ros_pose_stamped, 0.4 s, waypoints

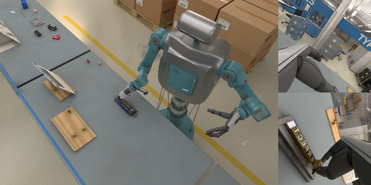R 387 -297 58, -10 -49 -87, 98 -20 0, 5, tips 15 32 124, 16 61 126, 6 44 65. L 417 281 384, 39 -89 -25, -90 -42 8, 96, tips 15 12 123, 21 -106 124, 4 -106 125. Base. Camera 1039 290 1251, -51 -34 -79, -59 80 3
right_pose: {position: {x: 0.3867, y: -0.2967, z: 0.0579}, orientation: {x: 0.748, y: 0.611, z: -0.200, w: 0.164}}
right_gripper: {position: 0.0053}
right_thumb: {thumb_x: 0.0153, thumb_y: 0.0322, thumb_z: 0.1243}
right_index: {index_x: 0.0156, index_y: 0.0606, index_z: 0.1257}
right_middle: {middle_x: 0.0062, middle_y: 0.0444, middle_z: 0.0650}
left_pose: {position: {x: 0.4167, y: 0.2805, z: 0.3838}, orientation: {x: 0.678, y: -0.405, z: 0.500, w: 0.356}}
left_gripper: {position: 0.0960}
left_thumb: {thumb_x: 0.0151, thumb_y: 0.0119, thumb_z: 0.1231}
left_index: {index_x: 0.0212, index_y: -0.1056, index_z: 0.1243}
left_middle: {middle_x: 0.0041, middle_y: -0.1061, middle_z: 0.1253}
base: {forward: 0.0000, left: 0.0000, turn_left: 0.000}

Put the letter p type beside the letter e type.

right_pose: {position: {x: 0.3867, y: -0.2962, z: 0.0536}, orientation: {x: 0.748, y: 0.611, z: -0.198, w: 0.165}}
right_gripper: {position: 0.0000}
right_thumb: {thumb_x: 0.0153, thumb_y: 0.0403, thumb_z: 0.1222}
right_index: {index_x: 0.0167, index_y: 0.0525, index_z: 0.1234}
right_middle: {middle_x: 0.0062, middle_y: 0.0444, middle_z: 0.0648}
left_pose: {position: {x: 0.4167, y: 0.2807, z: 0.3838}, orientation: {x: 0.678, y: -0.405, z: 0.500, w: 0.356}}
base: {forward: 0.0000, left: 0.0001, turn_left: 0.000}
